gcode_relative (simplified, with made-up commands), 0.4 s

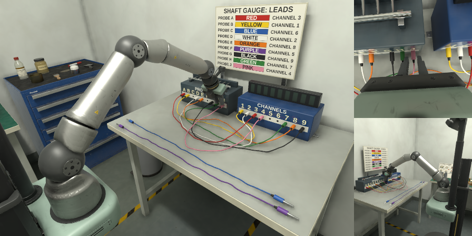R 782 -13 86, 49 1 -87, 1 -100 0, 22. Base. Camera -68 -597 557, 60 64 -47, 70 -71 -7

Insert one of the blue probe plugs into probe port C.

G91 G1 X-52.7 Y42.1 Z25.3 A0.0 B-0.2 C11.3 S22.0
